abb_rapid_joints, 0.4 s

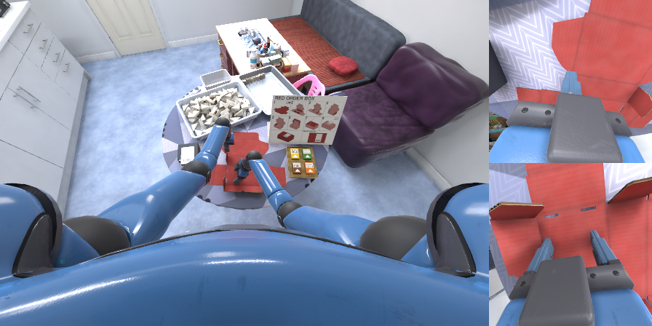R joints -23 15 65 24 -71 -72, 482 48 19, 1 42 -91, 100 -3 0, 74. L joints -12 37 43 -1 -75 11, 642 103 72, 10 0 -100, -3 -100 0, 0. Torso joints 740. Base. Head 0 62. Camera 92 -1 897, 47 0 -88, 0 -100 0
T_ROB_R: MoveAbsJ [-23.0,14.8,65.1,24.1,-70.7,-71.5], vmax, fine, tool0;
T_ROB_R: g_MoveTo 74.2;
T_ROB_L: MoveAbsJ [-11.7,36.8,43.1,-1.2,-74.5,10.5], vmax, fine, tool0;
T_ROB_L: g_MoveTo 0.0;
Set_torso [740.1];
Set_base [0.0,0.0,0.0];
Set_head [-0.1,62.0];

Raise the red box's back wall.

T_ROB_R: MoveAbsJ [-23.1,15.5,62.7,24.3,-69.2,-72.4], vmax, fine, tool0;
T_ROB_L: MoveAbsJ [-11.6,40.7,28.4,-1.2,-62.4,10.7], vmax, fine, tool0;
T_ROB_L: g_MoveTo 0.1;
Set_base [-0.1,0.0,0.0];
